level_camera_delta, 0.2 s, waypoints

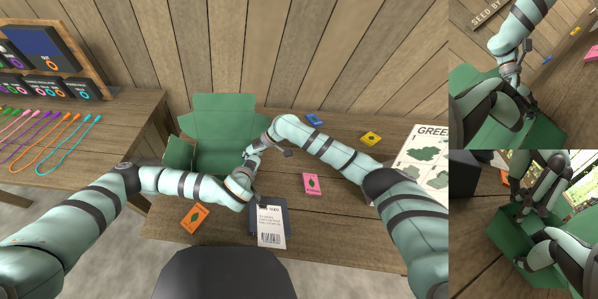R 116 525 344, 5 100 1, -100 5 -7, 4, tips 14 31 103, 17 48 103, 3 48 102. L 110 473 287, 20 89 41, -38 46 -80, 0, tips 18 -37 68, 14 -42 105, 5 -37 62. Base. Head 0 44. Camera 559, 0 79 61, 100 0 0

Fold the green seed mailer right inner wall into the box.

R500504500499500500496t499507498i500493498m500501500 L501511503498498501500t500500500i501505498m500501500 B500500500 E499499
